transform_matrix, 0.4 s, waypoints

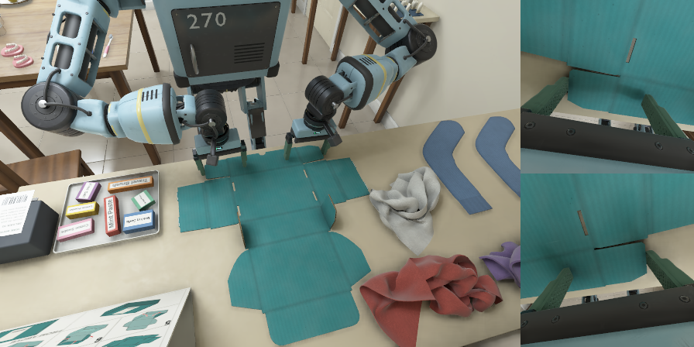R 323 -71 21, 0 5 -100, 0 -100 -5, 110. L 325 179 22, 0 -6 -100, 0 -100 6, 110. Base. Camera 805 -91 627, -57 16 -80, 23 97 2
right matrix: 1.000 -0.001 0.000 0.323 -0.001 -0.999 0.054 -0.071 0.000 -0.054 -0.999 0.021; gripper: 0.110
left matrix: 1.000 0.002 0.000 0.325 0.002 -0.998 -0.055 0.179 0.000 0.055 -0.998 0.022; gripper: 0.110
base: 0.000 0.000 0.000

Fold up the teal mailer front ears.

right matrix: 1.000 -0.001 0.001 0.323 -0.001 -0.996 0.089 -0.065 0.001 -0.089 -0.996 0.037
left matrix: 1.000 -0.001 0.000 0.324 -0.001 -0.996 -0.092 0.172 0.000 0.092 -0.996 0.037
